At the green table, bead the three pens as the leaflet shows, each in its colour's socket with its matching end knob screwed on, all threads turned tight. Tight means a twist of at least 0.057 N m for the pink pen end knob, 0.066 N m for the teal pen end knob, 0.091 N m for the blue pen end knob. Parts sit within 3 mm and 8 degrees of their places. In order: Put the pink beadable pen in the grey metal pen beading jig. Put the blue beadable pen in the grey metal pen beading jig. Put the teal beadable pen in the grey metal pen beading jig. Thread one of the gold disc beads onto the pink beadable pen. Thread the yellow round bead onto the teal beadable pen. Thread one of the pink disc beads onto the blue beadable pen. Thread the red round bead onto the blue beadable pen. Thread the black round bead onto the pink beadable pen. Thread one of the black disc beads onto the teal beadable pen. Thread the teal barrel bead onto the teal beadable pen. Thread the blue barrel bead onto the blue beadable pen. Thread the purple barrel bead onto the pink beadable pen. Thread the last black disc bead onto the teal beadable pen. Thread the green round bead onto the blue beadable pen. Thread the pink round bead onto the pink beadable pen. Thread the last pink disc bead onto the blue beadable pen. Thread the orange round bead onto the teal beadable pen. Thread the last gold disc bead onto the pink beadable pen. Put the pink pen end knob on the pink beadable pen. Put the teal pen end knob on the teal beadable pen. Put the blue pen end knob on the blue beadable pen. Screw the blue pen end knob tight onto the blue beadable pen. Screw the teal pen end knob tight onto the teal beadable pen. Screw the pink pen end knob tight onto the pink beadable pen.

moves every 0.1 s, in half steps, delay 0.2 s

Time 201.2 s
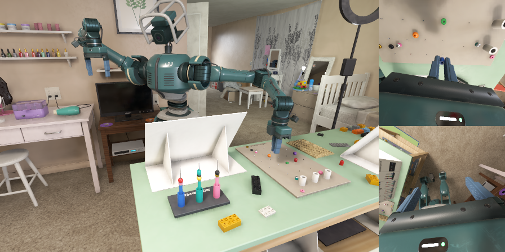C520 R392527501500600499411500546110e355484566 L591602444500600499511499401012e596532516

L423460428500528500500e480494424
L421458432498530501500e475494426
L417458440498532501500
L412460447500534500500
L404464454500536500500
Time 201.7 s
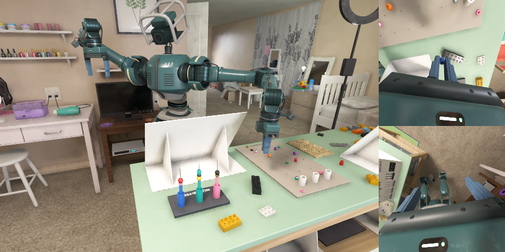C520 R392526501500600499411500546110e355484566 L571590425499600499485499401012e591529496

L400470456500536500500
L401474458500534500500
L399480458501530502500
L397484457499528503500
L398488455498528501500
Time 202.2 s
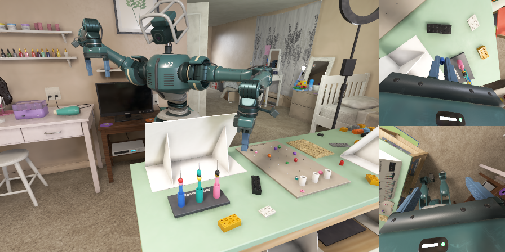C520 R392527501500600499411500546110e355484566 L545582413500600500454500411012e579525478

L398490455500526500500e427482436
L398492455500524500500e418480437
L399494452498520501500
L400498454498518501500
L402498455498520501500
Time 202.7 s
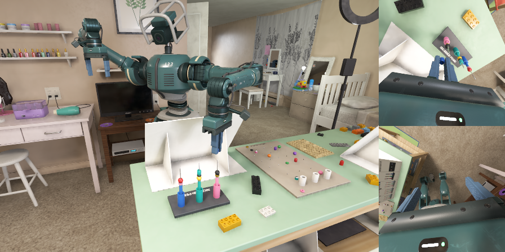C520 R392527501500600499411500546110e355484566 L517579401499600500435500424012e559521461

L411500460498522501500
L425502467498522501500
L447508477500520500500
L470508485500518500500
L486506493498512501500
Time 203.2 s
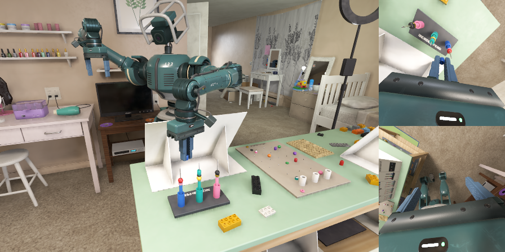C520 R392527501500600499411500546110e355484566 L494579391499600500421499438012e537522452

L495502498
hold
hold
L501502497
L502504495
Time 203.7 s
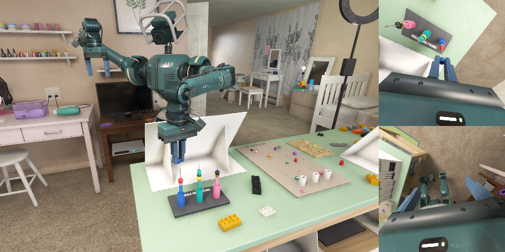C520 R392527501500600499411500546110e355484566 L491580389498600500417498444012e535523451

L504506494502500499500
L506506493
L504508494
L501510497
L499512498
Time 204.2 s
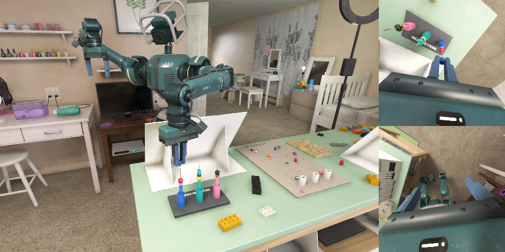C520 R392527501500600499411500546110e355484566 L492582388499600501417499444012e533524451

L500512500
L500508500
hold
hold
L500514500
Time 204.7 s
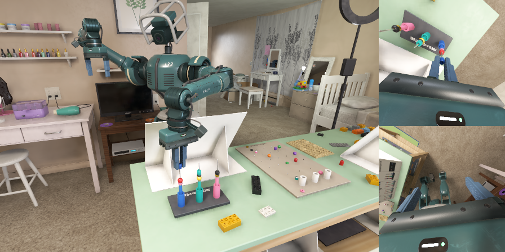C520 R392527501500600499411500546110e355484566 L492584388499600500417499444012e533525451

L500526500
L503536501
L502538499e500510500
L500530500
L498518501500500500513
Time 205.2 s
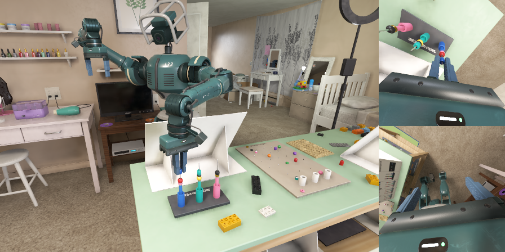C520 R392527501500600499411500546110e355484566 L492591388499600501417499444012e533527451

hold
L500502500
hold
L500498500
L500484500
L500466500
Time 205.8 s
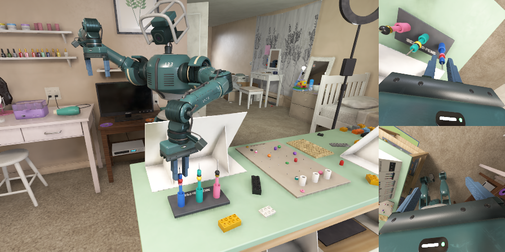C520 R392527501500600499411500546110e355484566 L492593388499600501417499444025e532528451

L500452500
L502448499
L503458503500498500500
L509472507500492500500
L524480516500474500500
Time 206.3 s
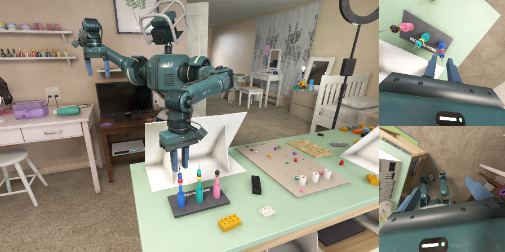C520 R392527501500600499411500546110e355484566 L492583388499600500417499444025e534524451

L544482527500458500500
L566484541500452500500e586484528
L581488552500452500500e596486535
L587492556500458500500
L585496555502464499500
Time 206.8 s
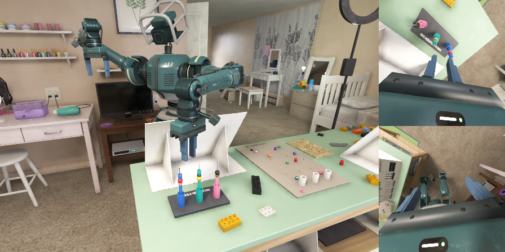C520 R392526501500600499411500546110e355484566 L503578395499600499438499421025e552520457

L573500547502470499500
L557500536502474499500
L539500525502480499500
L523500514500488500500
L509500507500494500500
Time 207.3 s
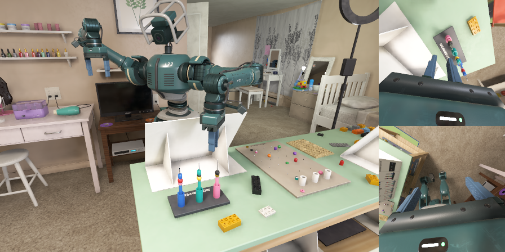C520 R392527501500600499411500546110e355484566 L522577407499600499465499406025e569522468

L503500503
hold
hold
B501499505
B503496518
B506493536
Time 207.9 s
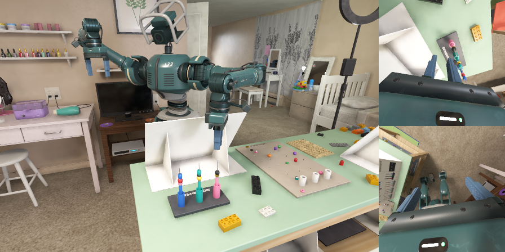C520 R392527501500600499411500546110e355484565 L524577409499600499469499405025e571522469

B509490552
B511488560
B511487560
B510489552
B507492537
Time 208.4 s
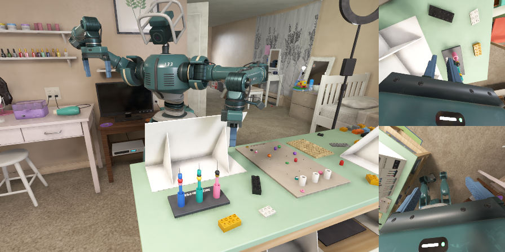C520 R398527486500600499405500531110e350484542 L543577417499600499485499401025e580522486

B503497518
hold
hold
hold
hold
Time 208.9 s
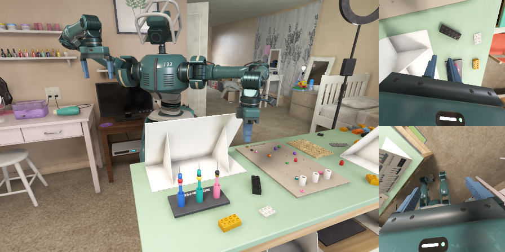C520 R402526478500600499402500522110e349484532 L553577423499600499494499400025e583522493

hold
L514506503500494500500
L533514505500486500500
L557526510500474500500
L576536515500466500500
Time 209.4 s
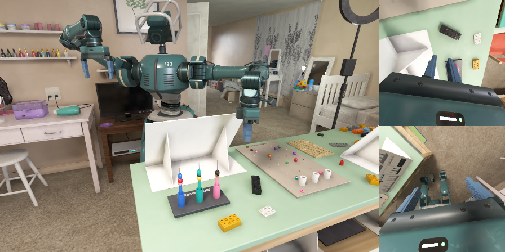C520 R402527479500600499402500522110e349484532 L555578423499600499497499400025e583523494

L588540523500460500500
L591544530500454500500
L591544539500452500500
L586544548500452500500
L580542559500450500500
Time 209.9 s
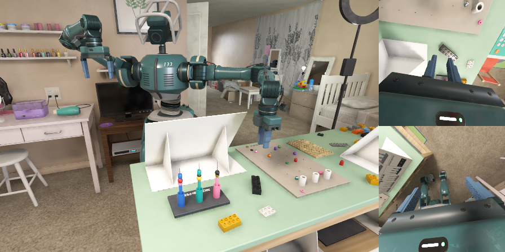C520 R402527479500600499402500522110e349484532 L576588429499600500532500405025e589527505

L575540568500450500500
L568540577500452500500
L558538584500452500500
L550534590499454498500e514508583
L543530595500454500500e509510586
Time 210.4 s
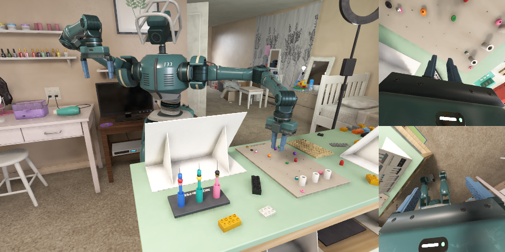C520 R402527479500600499402500522110e349484532 L597599447499600499571500429025e595528523

L539530596500456500500e504506585
L537530597500456500500e499500583
L535530596500458500500e495502579
L532526589500460500500e492502569
L528522575501468502500e490500559
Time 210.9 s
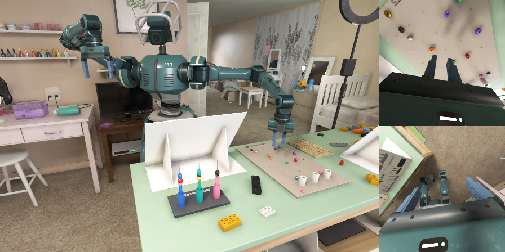C520 R402526479500600499402500522110e349484532 L609608475500600499595500468025e595530546

L523518560500474500500e491500545
L515512539502482499500
L508506523502490499500
L504502509
hold
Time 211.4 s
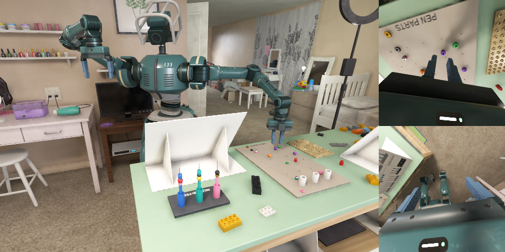C520 R402527479500600499402500522110e349484532 L614613488500600499599500489025e593529556

L500500500
hold
L500502500
L500512500
L500522500
L499530498
L498534501
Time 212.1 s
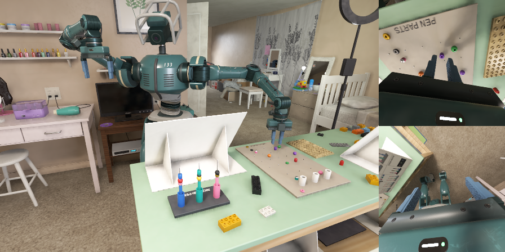C520 R402527479500600499402500522110e349484532 L614614489500600499599500490025e594530556

L500528500
L500518500500500500475
L500510500
hold
L500500500
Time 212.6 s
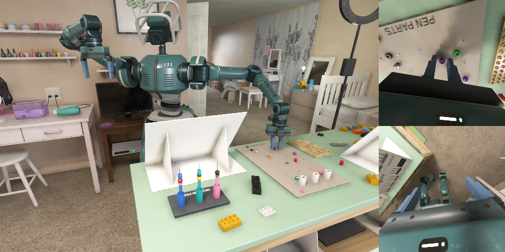C520 R402527479500600499402500522110e349484532 L614621489500600499599500490019e594530553

L500498500
L500488500
L499476498500502500500
L493470488500512500500
L484468472501526502500e500502496
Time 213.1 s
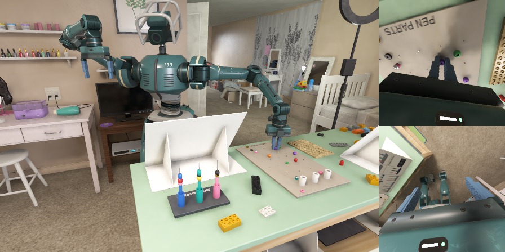C520 R402527479500600499402500522110e349484532 L614620489500600499599500490012e594530554

L473466446501538502500
L461464425500544500500
L454466413500544500500
L451468406500540500500
L450472404500536500500
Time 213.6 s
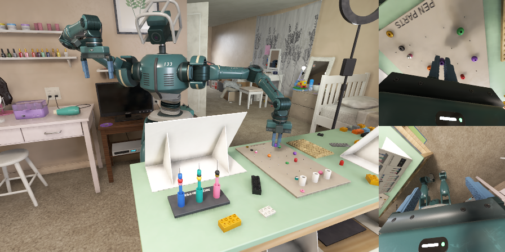C520 R402527479500600499402500522110e349484532 L607611476499600499592500461012e596529545

L450474404500538500500
L450474404498542501500
L450474404498546501500
L447474403497548499500
L444474406499548498500
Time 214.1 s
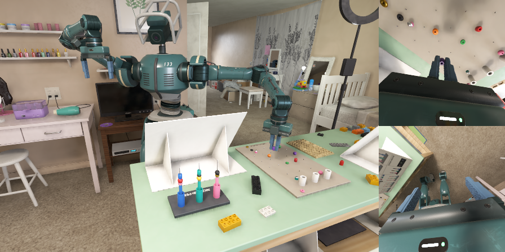C520 R402527479500600499402500522110e349484532 L594603451499600499571500429012e595528522

L438472411500550500500
L434470417500550500500
Re502500499 L427468422500550500500e460486422
L423468427500552500500
L417466433497552499500
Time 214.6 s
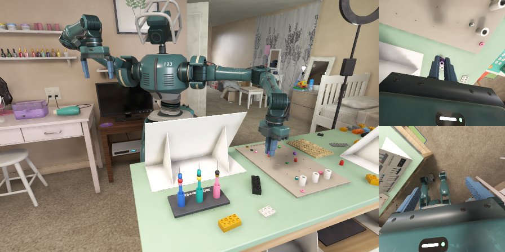C520 R402527479500600499402500522110e349484532 L577596427499600500532500405012e586527499

L412468442497552499500
L408466448500552500500
L404464454500550500500
L400466460500542500500e445480448
L402468464500536500500
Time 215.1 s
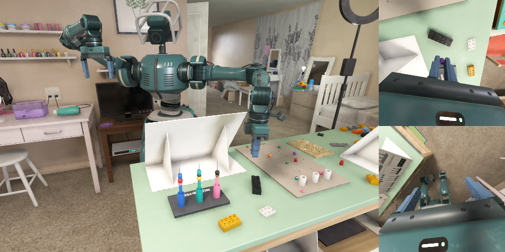C520 R402526479500600499402500522110e349484532 L554586411499600500483500401012e573524482

L405472467498536501500
L410478469498538501500
L426486475500540500500
L444496481500538500500
L465506489500528500500
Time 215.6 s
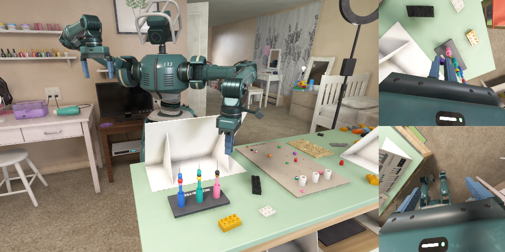C520 R402527479500600499402500522110e349484532 L528579402499600499449499414012e558521470

L482510495500516500500
L494508496
hold
hold
hold
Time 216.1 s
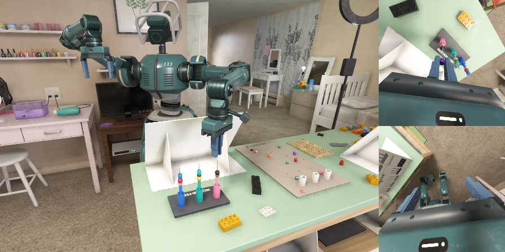C520 R402527479500600499402500522110e349484532 L522580399499600500435499424012e554522468

L502502499
L506504498
L507506495
L507508495
L503510497
L502510499
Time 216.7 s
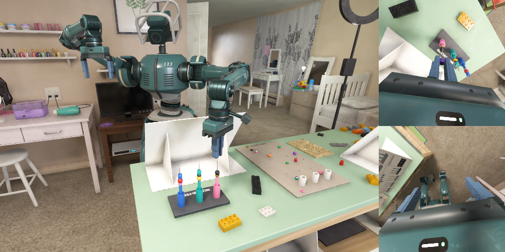C520 R402527479500600499402500522110e349484532 L523581398499600500435499424012e554522468

L500510500
L500510500
L500508500
hold
hold
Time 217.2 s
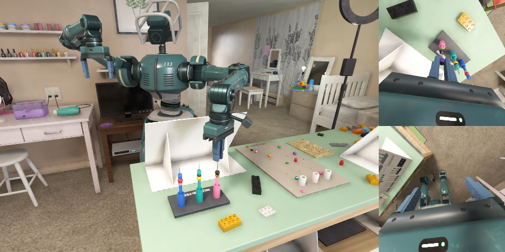C520 R402527479500600499402500522110e349484532 L523584398499600500435499424012e554524467

hold
L501512497
L501524497
L501536497e495508498
L502538499
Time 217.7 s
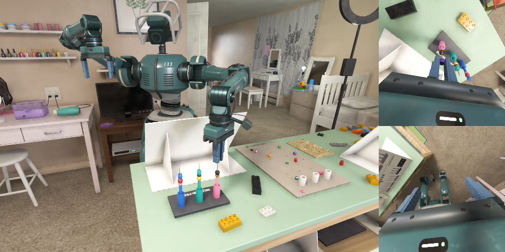C520 R402527479500600499402500522110e349484532 L523587398499600500435499424012e553525467

L500530500
L500518500500500500514
L500508500
hold
hold
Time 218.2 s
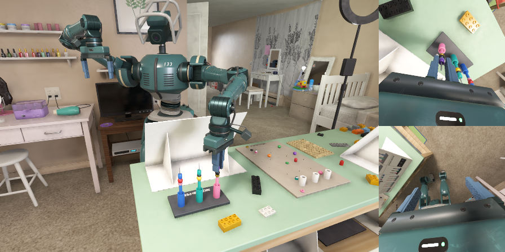C520 R402527479500600499402500522110e349484532 L523593398499600500435499424025e552527467

L500496500
L500482500
L500464500
L500448500
L503442501
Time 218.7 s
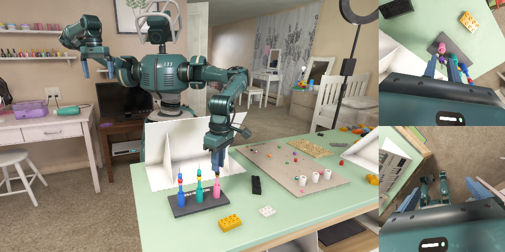C520 R402527479500600499402500522110e349484532 L523588398499600500435499424026e553525467

L513454505
L528474514501498502500
L555498526501494502500
L577514537500492500500e564498542
L588528547500492500500
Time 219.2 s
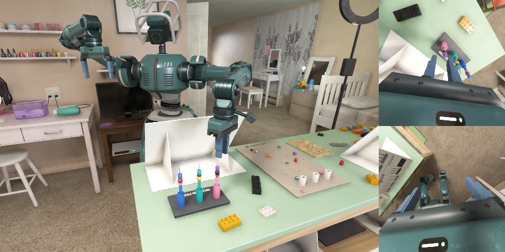C520 R401527479500600499402500522110e349484532 L530580401498600500436499423026e559522471

L591532554500490500500
L591534559500490500500
L588536562502492499500
L583536567502492499500
L582536569500492500500
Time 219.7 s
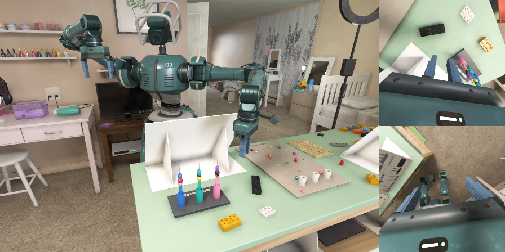C520 R402526479500600499402500522110e350484532 L556590417499600500443499418026e578525487

L578536575500490500500e549508579
L572536580500490500500e544506581
L561534587500490500500
L554532594502490499500
L543530599502490499500
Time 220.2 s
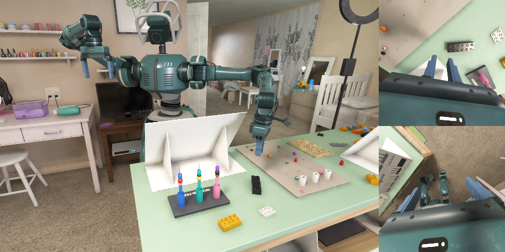C520 R402527479500600499402500522110e349484532 L573598436499600499450499413026e591528509

L532530604500492500500
L520528607501492502500
L514524609501492502500e507504602
L507524608502492499500e501508604
L504526605500494500500
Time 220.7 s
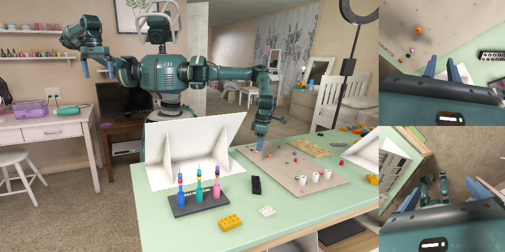C520 R402526479500600499402500522110e349484532 L581606464499600499458499409026e596529536

L503524592500494500500
L504522575502494499500
L502520549503494501500
L502516530501494502500
L501508513
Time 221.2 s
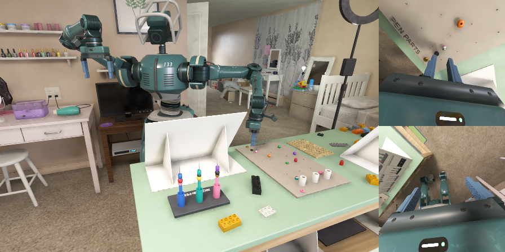C520 R402526479500600499402500522110e349484532 L582612486499600499463499407026e594528555

L500502504
hold
hold
L502510499
L502522499e501508491
L500532500
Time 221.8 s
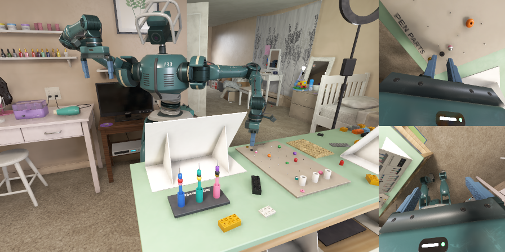C520 R402527479500600499402500522110e349484532 L582613488499600499465499406026e593527556

L500534500
L501528502
L500518500
L500508500
hold
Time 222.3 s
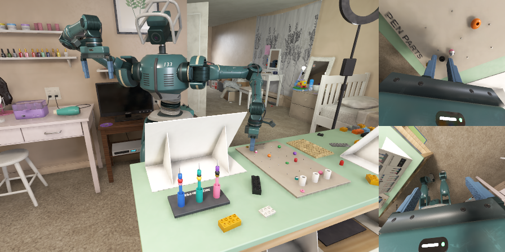C520 R402527479500600499402500522110e349484532 L582621488499600499465499406026e594529553

L500500500
L500500500500500500474
hold
hold
hold
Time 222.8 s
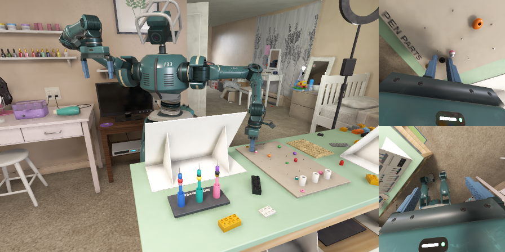C520 R402527479500600499402500522110e349484532 L582622488499600499465499406015e594529553

L500498500
L499484498
L500466496
L502446480500504500500e499500507
L505432461500506500500e501506493
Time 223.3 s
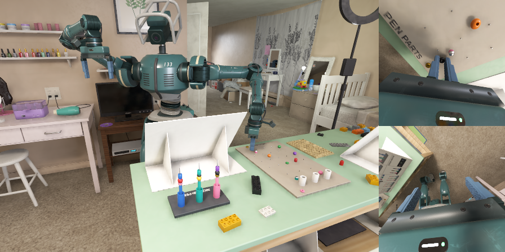C520 R402527479500600499402500522110e349484532 L582618487499600499465499406014e594528554

L507424440500506500500e505508472
L510422428502506499500
L511422419502506499500
L509426415500506500500
L504428413500506500500
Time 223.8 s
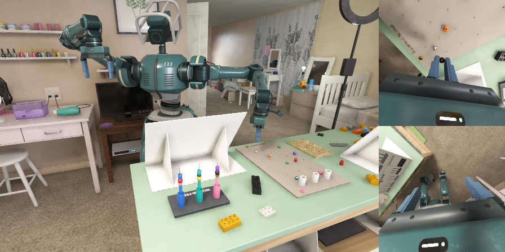C520 R402527479500600499402500522110e349484532 L585596469499600500459500409014e595529545

L499432411500506500500
L486438408500508500500
L473444407499508498500
L455454411499508498500
L438464416498510501500
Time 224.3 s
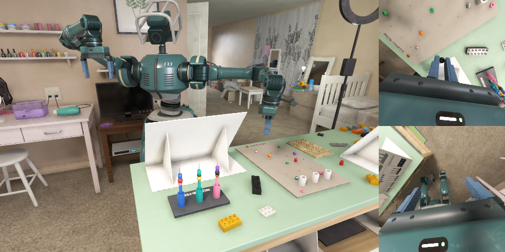C520 R402527479500600499402500522110e349484532 L582580448499600500453500412014e595527522

L423478422498510501500
L413490429500508500500
Re500500500 L409498435500508500500e462488421
L406500438500508500500e456488423
L406500438497508499500e449486426
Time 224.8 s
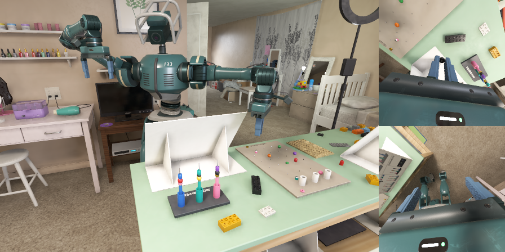C520 R402527479500600499402500522110e349484532 L562575427499600500446500416014e586525499

L405504441498508501500e445492428
L405502441498506501500
L403504442500506500500
L401506442500506500500
L401506442498506501500
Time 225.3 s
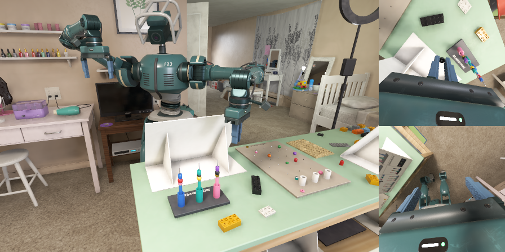C520 R402526479500600499402500522110e349484532 L536576411499600500441500420014e570523479

L405508445498506501500
L411510449500506500500
L425512456499506498500
L442514466497506499500
L463514479498504501500
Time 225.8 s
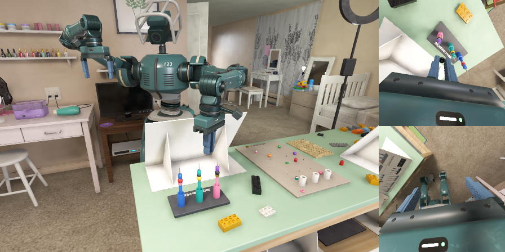C520 R402527478500600499402500522110e349484532 L511578397499600501436500423014e546525464

L480512489
L491508495
hold
L500500500500502500500
hold
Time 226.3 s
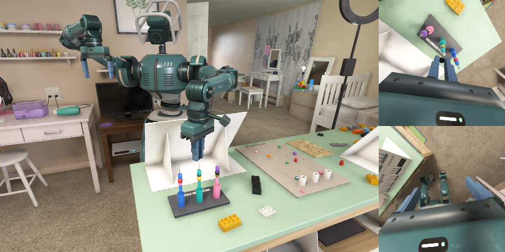C520 R402527479500600499402500522110e349484532 L506581394499600500435499424014e540526462

hold
hold
L503502497
L504506494
L505508491
L504508494
